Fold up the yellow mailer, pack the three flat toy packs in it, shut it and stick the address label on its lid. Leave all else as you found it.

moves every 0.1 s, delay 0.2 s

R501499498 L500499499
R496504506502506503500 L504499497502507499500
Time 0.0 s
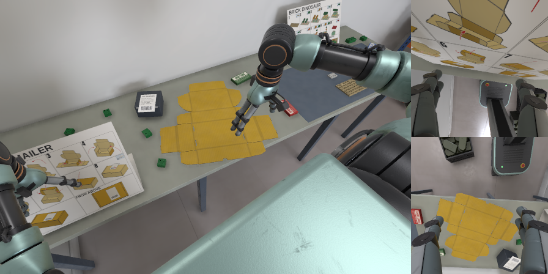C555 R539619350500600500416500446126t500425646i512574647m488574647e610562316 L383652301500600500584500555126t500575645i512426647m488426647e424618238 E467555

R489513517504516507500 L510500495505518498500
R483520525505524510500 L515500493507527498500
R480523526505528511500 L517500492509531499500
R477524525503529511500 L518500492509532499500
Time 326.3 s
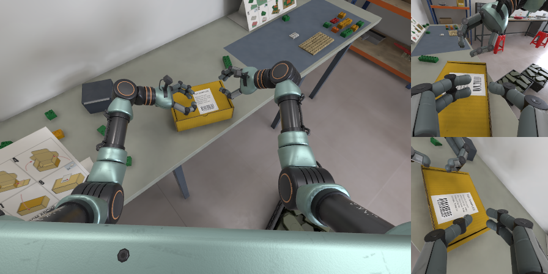C560 R521636387431557544511447584024t500479646i512520646m488519647e560613282 L487638368587541527529500404026t500523630i512479631m488479630e435621273 E502560

L493494498
L499498499
R500499499
hold
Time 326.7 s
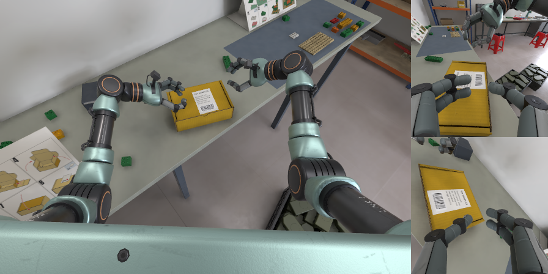C560 R525633389430557544511447584024t500479646i512520646m488519647e562611284 L482635367587541526529500404026t500523630i512479631m488479630e431621273 E502560

hold
L500499500
R501498499
hold
L500500499
hold
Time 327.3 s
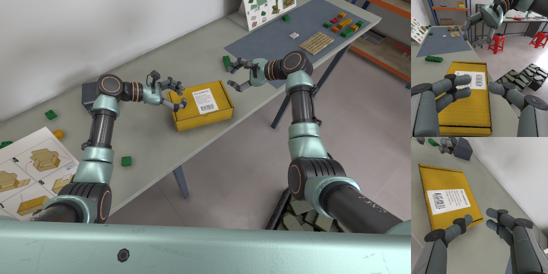C560 R525633389431557544511447584024t500479646i512520646m488519647e562611285 L482635368587541526529500404026t500523630i512479631m488479630e431621273 E502560

L500499499
R502496499t500495500i500505500m500506500 L498496498t500505500i500494500m500494501
R508487501t500488500i500512500m500513500 L492487496t500511501i500489500m500489501
R514478503 L486479494m500490500
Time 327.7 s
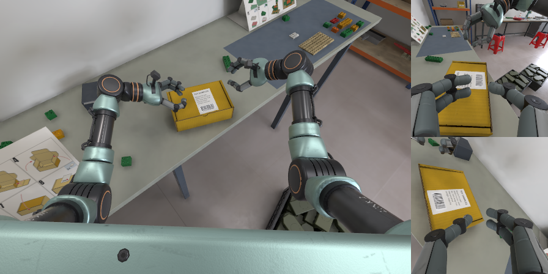C560 R526632389431557544511447584028t500477646i512522646m488522647e563611285 L482634367587541526529500404031t500525630i512477631m488477631e431621273 E502560

R517475504 L483475494
R518475504 L483475494
R518475504 L483475494
R515478503 L485477494t500500499m500499500
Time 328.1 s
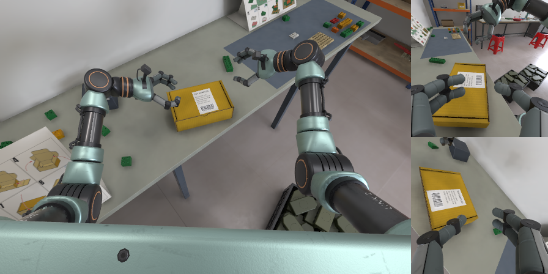C560 R532624391431557544511447584048t500467646i512531647m488532647e567608288 L476625366587541527529500404048t500533631i512469631m488469631e424620272 E502560

R508487502 L492487496
R502495500
hold
hold
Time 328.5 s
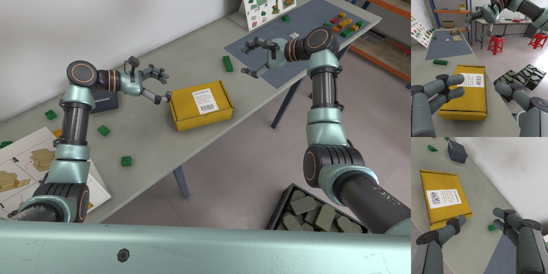C560 R536618393431557544511447584048t500467646i512532647m488532647e570606290 L472620364587541527529500404048t500533630i512468631m488468631e419618272 E502560

L500499499
hold
hold
hold
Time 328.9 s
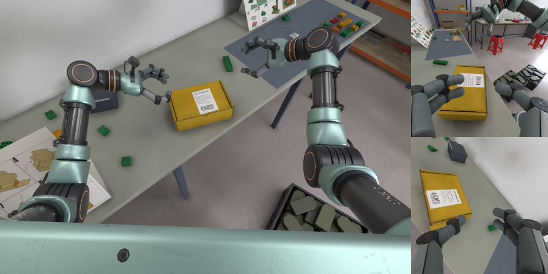C560 R536618393431557544511447584048t500467646i512532647m488532647e570606290 L472620364587541526529500404048t500533630i512468631m488468631e419618272 E502560

hold
hold
hold
hold
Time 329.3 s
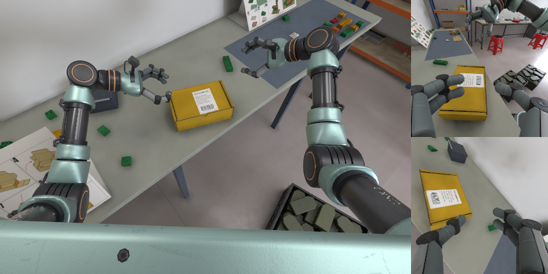C560 R536618393431557544511447584048t500467646i512532647m488532647e570606290 L472620364587541526529500404048t500533630i512468631m488468631e419618272 E502560

done
